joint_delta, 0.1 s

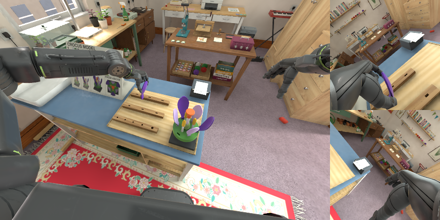R joints -9 122 17 120 -86 50 -134, 476 -309 332, 0 0 -100, 100 0 0, 81, tips 13 -10 103, 18 89 104, 3 90 105, -11 90 102, -24 88 86. L joints 110 48 -121 101 80 -38 46, 578 170 187, -4 -13 -99, -96 30 0, 33, tips 12 -8 104, 12 -69 105, 5 -38 53, -9 -36 47, -18 -35 43. Torso joints 736. Base. Head 7 52. Camera 128 9 589, 61 7 -79, 12 -99 0

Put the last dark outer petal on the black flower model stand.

L494516523521599505329485t501481498i502518497m500500500r500500500l501501501 B500500500
